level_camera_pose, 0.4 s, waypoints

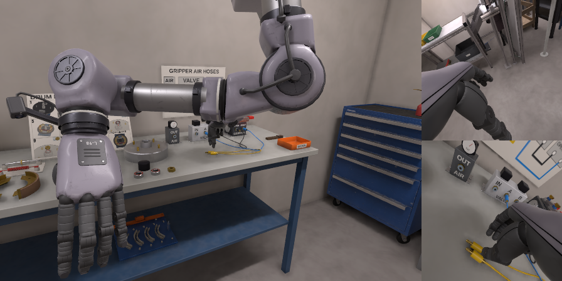R 21 373 1122, 1 100 -1, -20 1 98, 23, tips 15 28 125, 22 66 126, 5 66 125, -11 40 66, -27 38 60. L -189 232 286, -21 98 2, -53 -13 84, 96, tips 15 12 123, 26 -105 124, 5 -106 125, -16 -106 122, -40 -102 103. Base. Camera 1281, 1 30 95, 100 -3 0
R505593530501600499480501598023t500500500i500500500m500500500r500500500l500500500 L453558321479598502447487584096t500500500i500500500m500500500r500500500l500500500 B500500500

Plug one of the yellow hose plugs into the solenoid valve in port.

R496598529500600498483502598023t500501500l500500499
